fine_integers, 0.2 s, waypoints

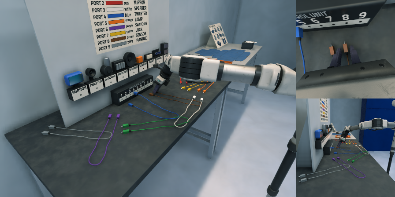R 831 -371 21, 45 -10 -89, -22 -98 0, 27. Base. Camera 572 601 497, 27 -84 -47, -96 -29 -4
83091,-37144,2084,29834,-3322,7368,2672,0,0,0

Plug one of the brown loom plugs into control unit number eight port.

83091,-37144,1883,29831,-3316,7366,2672,7,-3,-1
